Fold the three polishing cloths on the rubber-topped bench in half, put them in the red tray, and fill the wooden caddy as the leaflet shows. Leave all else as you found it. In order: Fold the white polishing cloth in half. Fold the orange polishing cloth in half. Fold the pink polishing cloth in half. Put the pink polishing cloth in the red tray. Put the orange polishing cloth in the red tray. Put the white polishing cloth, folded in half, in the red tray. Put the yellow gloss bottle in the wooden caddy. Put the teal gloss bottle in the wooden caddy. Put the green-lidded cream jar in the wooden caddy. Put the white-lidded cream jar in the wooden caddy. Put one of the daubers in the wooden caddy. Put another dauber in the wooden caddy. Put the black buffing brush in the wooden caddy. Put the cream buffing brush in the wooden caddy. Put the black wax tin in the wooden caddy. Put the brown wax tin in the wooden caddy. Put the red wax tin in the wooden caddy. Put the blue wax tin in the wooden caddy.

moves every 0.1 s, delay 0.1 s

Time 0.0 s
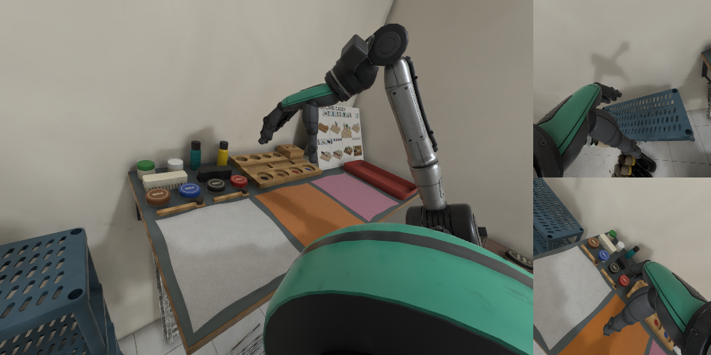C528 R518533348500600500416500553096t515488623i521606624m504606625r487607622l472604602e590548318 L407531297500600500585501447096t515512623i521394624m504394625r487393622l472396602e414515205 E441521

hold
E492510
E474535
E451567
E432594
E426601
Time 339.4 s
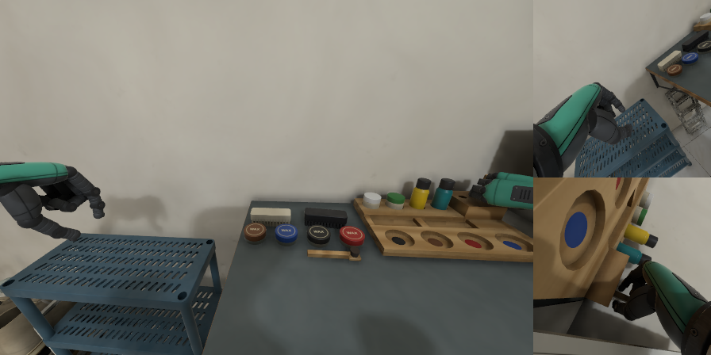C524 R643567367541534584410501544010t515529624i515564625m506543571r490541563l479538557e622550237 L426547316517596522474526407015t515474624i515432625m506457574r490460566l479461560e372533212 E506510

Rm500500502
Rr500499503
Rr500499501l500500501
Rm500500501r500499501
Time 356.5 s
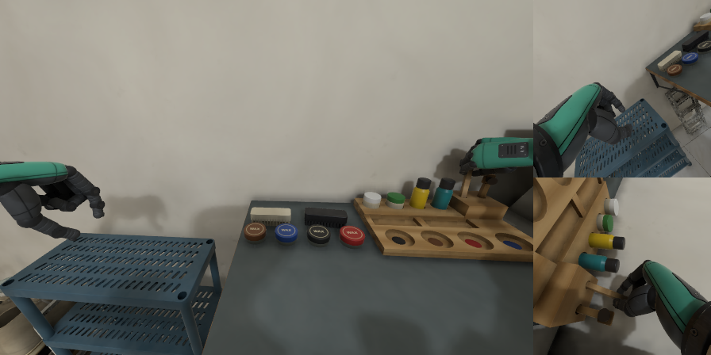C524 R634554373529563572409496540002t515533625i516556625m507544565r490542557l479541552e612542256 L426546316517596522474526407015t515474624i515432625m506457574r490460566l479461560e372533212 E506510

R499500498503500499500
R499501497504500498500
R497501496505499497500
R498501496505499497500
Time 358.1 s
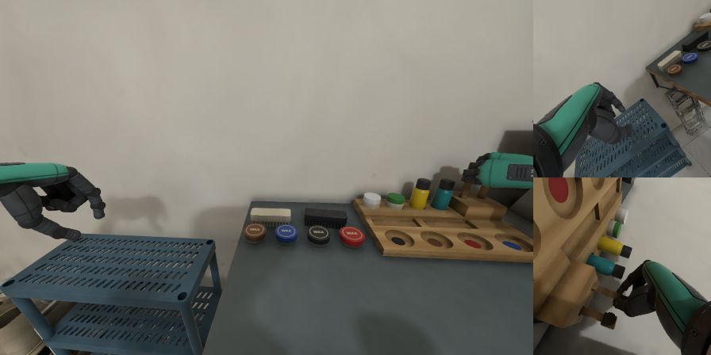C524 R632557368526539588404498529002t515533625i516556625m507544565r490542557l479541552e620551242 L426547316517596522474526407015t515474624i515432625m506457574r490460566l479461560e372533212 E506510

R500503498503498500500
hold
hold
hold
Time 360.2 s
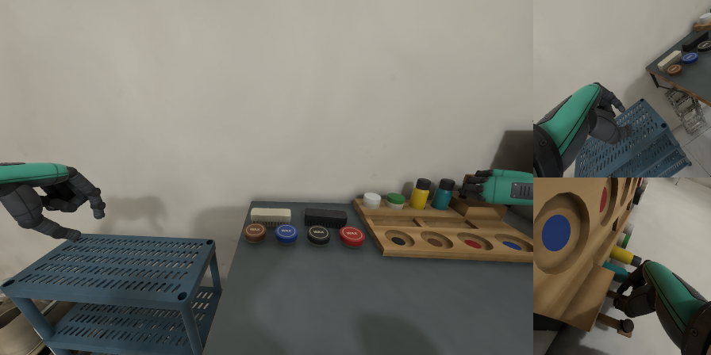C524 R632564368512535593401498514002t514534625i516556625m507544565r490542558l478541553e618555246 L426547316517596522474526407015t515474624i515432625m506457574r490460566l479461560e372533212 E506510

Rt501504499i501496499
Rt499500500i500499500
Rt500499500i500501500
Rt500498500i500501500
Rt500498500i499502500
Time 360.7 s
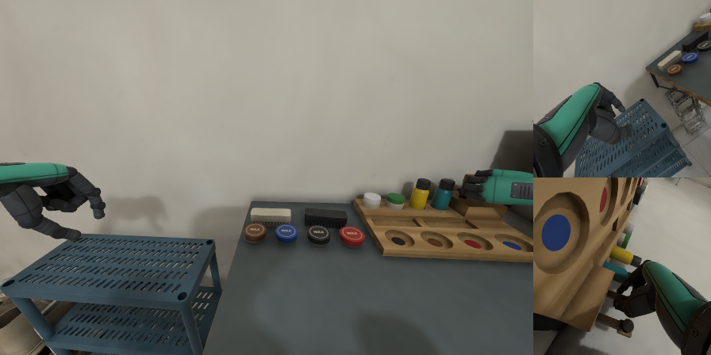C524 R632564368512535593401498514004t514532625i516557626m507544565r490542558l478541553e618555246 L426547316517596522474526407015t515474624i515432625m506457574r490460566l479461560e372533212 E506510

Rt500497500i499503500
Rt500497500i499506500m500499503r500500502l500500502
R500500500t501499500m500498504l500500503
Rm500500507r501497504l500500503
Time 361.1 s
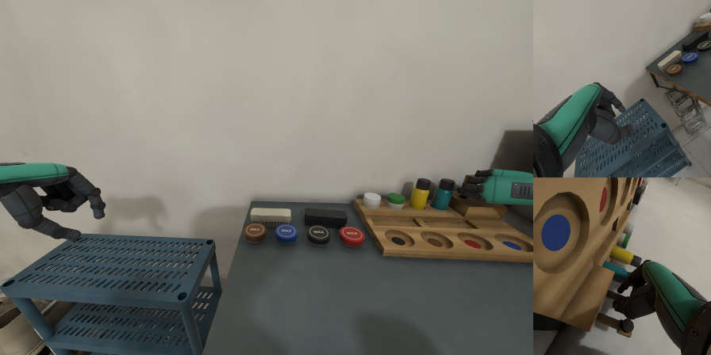C524 R632564368512535593401498514009t514529625i515561626m507544566r490542559l478541554e618555246 L426547316517596522474526407015t515474624i515432625m506457574r490460566l479461560e372533212 E506510

Rt501501500r500498504
Rr500499505l500500502
Rm499500502
Rm499500502r500500502
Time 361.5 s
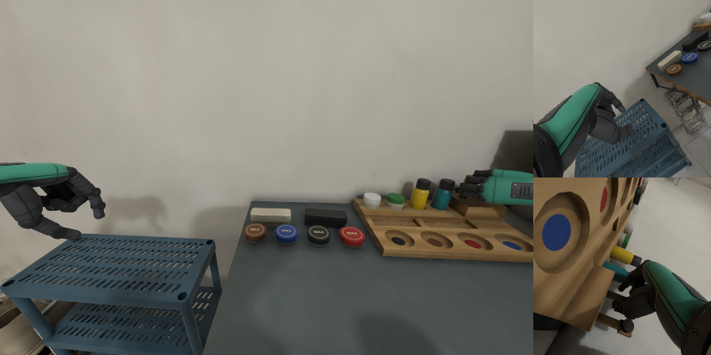C524 R632565368512535593401498514010t515530625i515564626m507544572r490540564l478541557e618555246 L426547316517596522474526407015t515474624i515432625m506457574r490460566l479461560e372533212 E506510

Rr500500501l501500501
Rm500500501
hold
Rl500499501
R500499499
R500498496
R499496493
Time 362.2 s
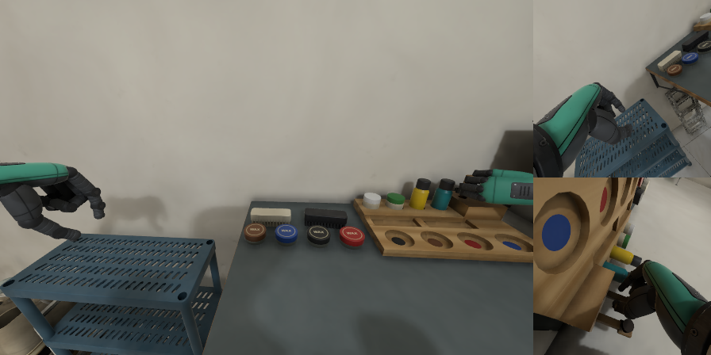C524 R632564368512535593401498514009t515530625i515564626m506543574r490540566l478540559e618555245 L426547316517596522474526407015t515474624i515432625m506457574r490460566l479461560e372533212 E506510

R498495488l501499501
R498493485
R498491483
R498491483
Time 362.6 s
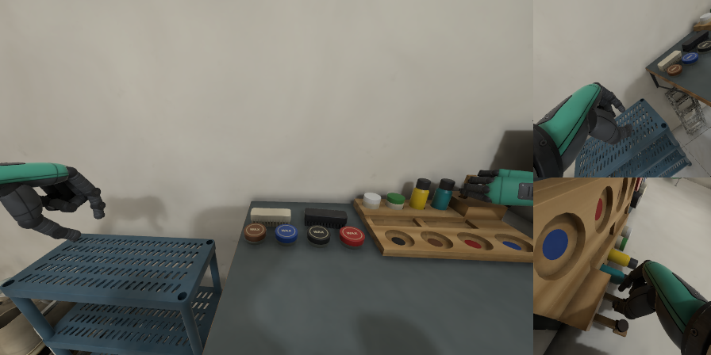C524 R631562363513535593401498514009t515530625i515564626m506543574r490540566l479539560e621554238 L426547316517596522474526407015t515474624i515432625m506457574r490460566l479461560e372533212 E506510

R498494486
R499496490
R499497495500499501500
hold
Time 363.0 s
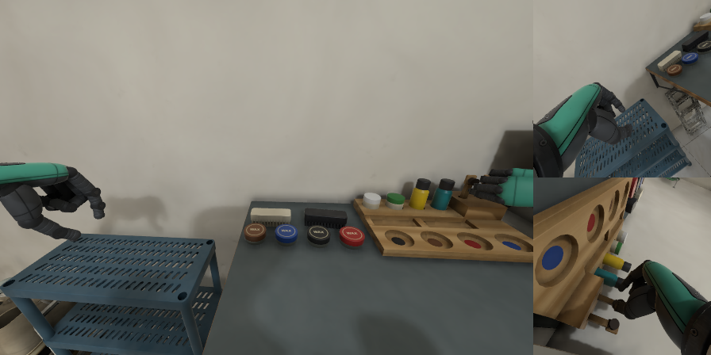C524 R631560358513535593401498514009t515530625i515564626m506543574r490540566l479539560e623553234 L426547316517596522474526407015t515474624i515432625m506457574r490460566l479461560e372533212 E506510

hold
hold
R495497496499503502500t500496499i500504499
R488494491497505504500t500491499i500509499
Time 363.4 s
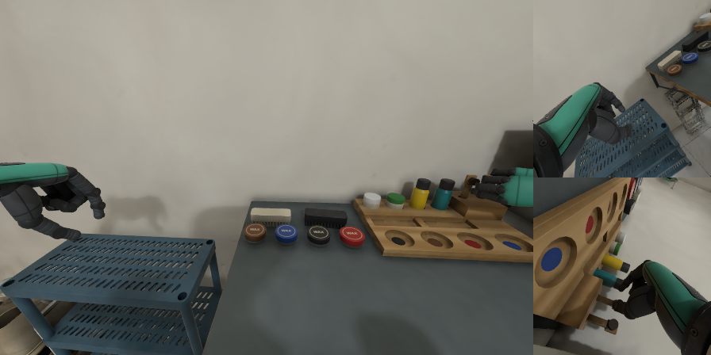C524 R630560357512535593401497513009t515530625i515564626m506543574r490540566l479539560e623553233 L426547316517596522474526407015t515474624i515432625m506457574r490460566l479461560e372533212 E506510

R481490485495508506500t500486500i500514500
R475487482494510507500t500489500
R472488483494511509500
R473491488494511509500
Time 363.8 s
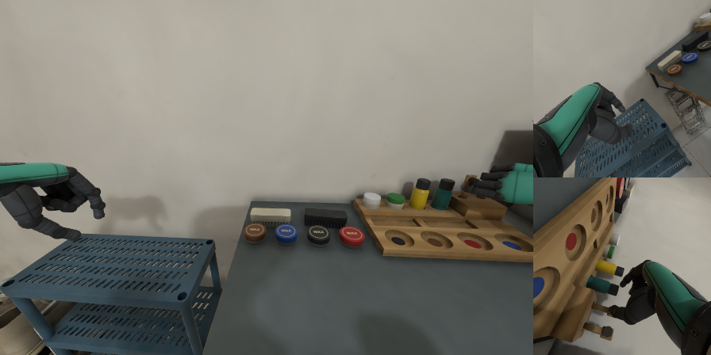C524 R622556352520543588404491526029t515517624i515577626m506544574r490540566l479539560e626548222 L426547316517596522474526407015t515474624i515432625m506457574r490460566l479461560e372533212 E506510

R475494495494511509500
R476497500494511509500
R476497502494511509500
R477498503493511510500
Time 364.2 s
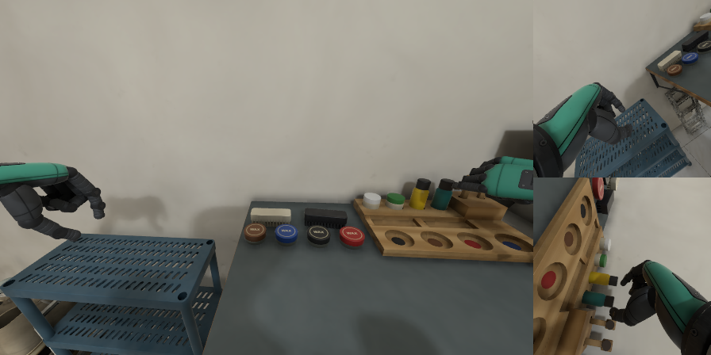C524 R613555350527553581411482542031t515515624i515578626m506544574r490540566l479539560e626546220 L426547316517596522474526407015t515474624i515432625m506457574r490460566l479461560e372533212 E506510

R478498503493511510500
R479499503493511509500
R481499503494511509500
R481498503494511509500e498499513
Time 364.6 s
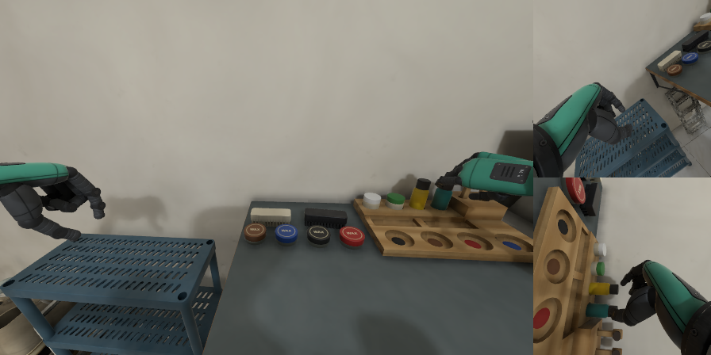C524 R605554351532564571421476557031t515515624i515578626m506544574r490540566l479539560e626547225 L426547316517596522474526407015t515474624i515432625m506457574r490460566l479461560e372533212 E506510

R482499502493512509500
R482498502493512509500
R482499503493512509500
R482498503494511509500
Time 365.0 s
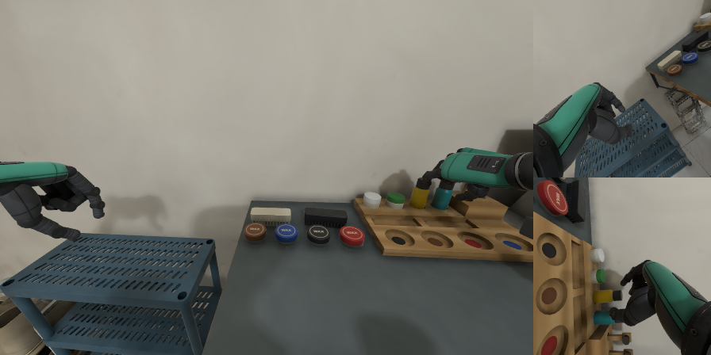C524 R598554351533574559435473571031t515515624i515578626m506544574r490540566l479539560e624547231 L426546316517596522474526407015t515474624i515432625m506457574r490460566l479461560e372533212 E506510

R482499503494511508500
R482499503494511508500
R481499503493512509500
R480499503493512509500
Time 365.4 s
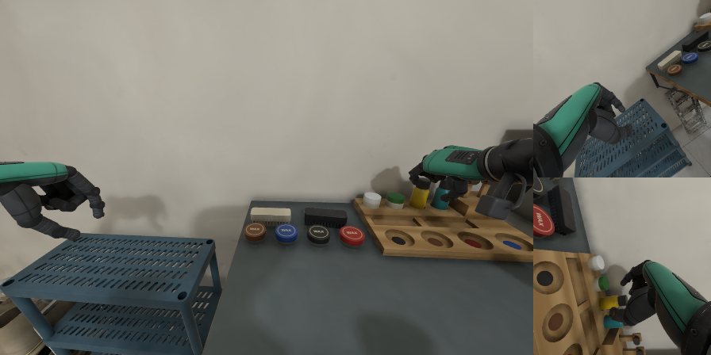C524 R590554352532582547450472582031t515515624i515578626m506544574r490540566l479539560e622548239 L426546316517596522474526407015t515474624i515432625m506457574r490460566l479461560e372533212 E506510

R480499503493512509500
R480500503494511508500
R479500503494511508500
R477499504494511508500e487496523
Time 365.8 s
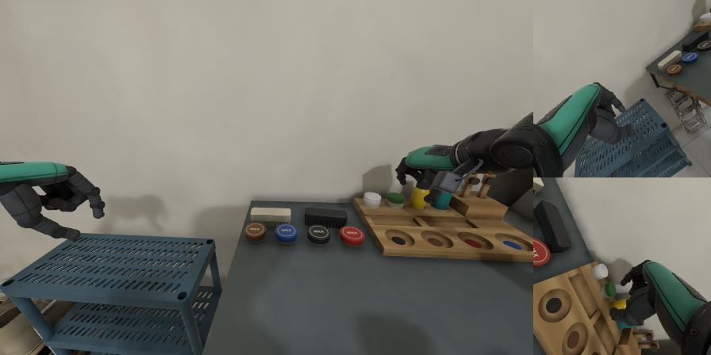C524 R582555353528590534467475591031t515515624i515578626m506544574r490540566l479539560e618548248 L426546316517596522474526407015t515474624i515432625m506457574r490460566l479461560e372533212 E506510

R476499504493511509500e485495525
R475500504493511509500e485495523
R474501503493512509500
R473500504494512508500
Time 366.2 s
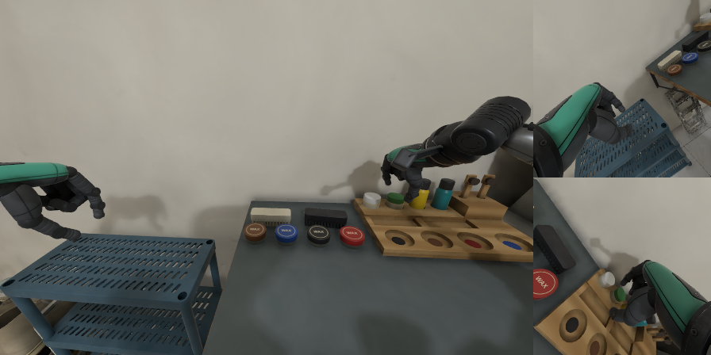C524 R572555354521595522485481597031t515515624i515578626m506544574r490540566l479539560e612546257 L426547316517596522474526407015t515474624i515432625m506457574r490460566l479461560e372533212 E506510

R469502506494511508500
R464504509494511508500
R457509514493511509500
R451514518493511509500
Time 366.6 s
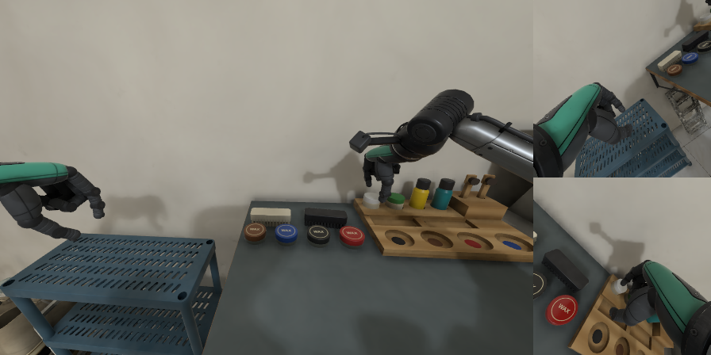C524 R559556356511599510503489599031t515515624i515578626m506544574r490540566l479539560e601546269 L426546316517596522474526407015t515474624i515432625m506457574r490460566l479461560e372533212 E506510

R453518518494511508500
R460520515495511507500
R473522509497507505500e479504512
R483522504e491506505
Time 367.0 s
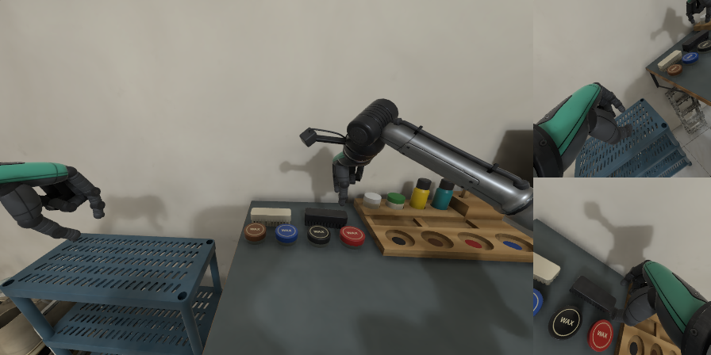C524 R541564363501600500518499598031t515515624i515578626m506544574r490540566l479539560e588547278 L426547316517596522474526407015t515474624i515432625m506457574r490460566l479461560e372533212 E506510

R492519500e498507501
R495516499500500500500e500507500
R498508500
R500503500
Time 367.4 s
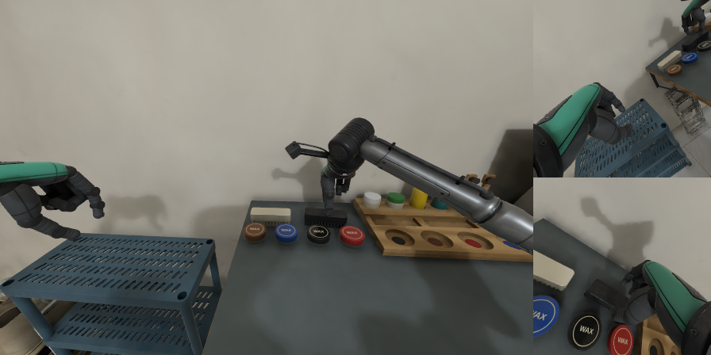C524 R537571363500600500519500598031t515515624i515578626m506544574r490540566l479539560e587549278 L426546316517596522474526407015t515474624i515432625m506457574r490460566l479461560e372533212 E506510

hold
hold
hold
R500501500
R500503500
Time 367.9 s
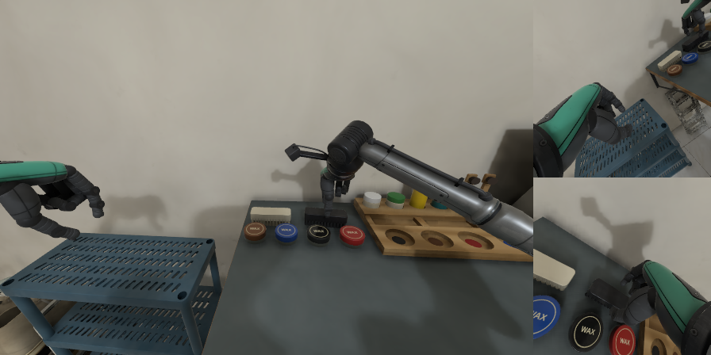C524 R537571363500600500519500598031t515515624i515578626m506544574r490540566l479539560e587549278 L426546316517596522474526407015t515474624i515432625m506457574r490460566l479461560e372533212 E506510

R501506500
R501508499
R500509499
R500509499
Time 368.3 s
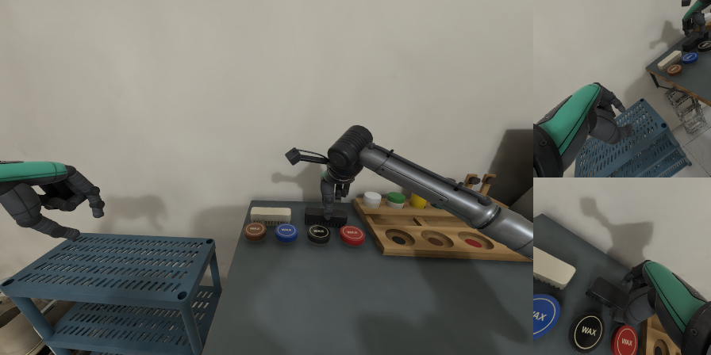C524 R538574363500600500519500598031t515515624i515578626m506544574r490540566l479539560e588551277 L426546316517596522474526407015t515474624i515432625m506457574r490460566l479461560e372533212 E506510

R500507500
R500505500
hold
hold
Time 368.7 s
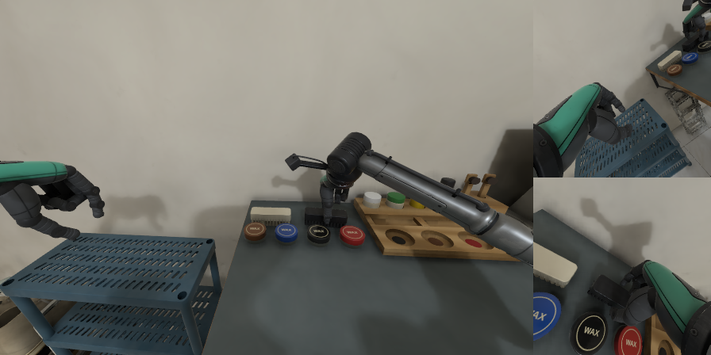C524 R538577363500600500519500598031t515515624i515578626m506544574r490540566l479539560e588552277 L426546316517596522474526407015t515474624i515432625m506457574r490460566l479461560e372533212 E506510

hold
Rt500503500i500497500
Rt500506500i500495500
Ri500495500
Rt500504500i500494500
Rt500504500i500494500
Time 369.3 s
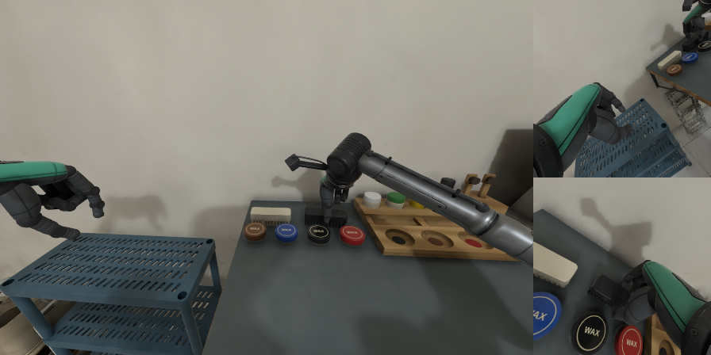C524 R538577363500600500519500598023t515521624i515574626m506543574r490540566l479539560e588552277 L426546316517596522474526407015t515474624i515432625m506457574r490460566l479461560e372533212 E506510

Ri500494500
Rt500501500i500499500
Rt500504499i500494498l500500499
Rt501510498i501489497m500500497r500500497l500500498
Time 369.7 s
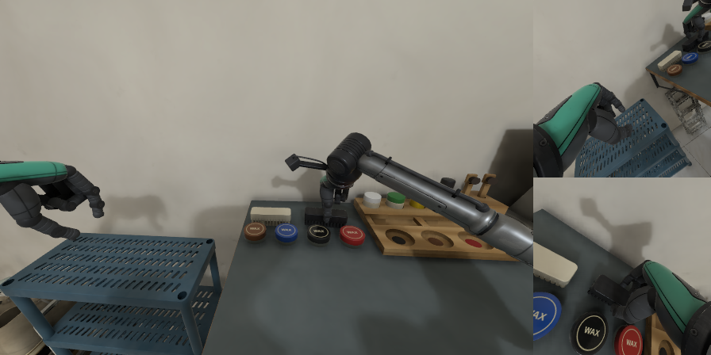C524 R538576363500600500519500598020t515522624i515570626m506543574r490540566l479539560e588552277 L426546316517596522474526407015t515474624i515432625m506457574r490460566l479461560e372533212 E506510

Rt501514497i502485496l501500497
Rt501514497m500500497r500500497
Rt501514497i502486497m500500497r500500497l501501497
Rm500500497r500500497
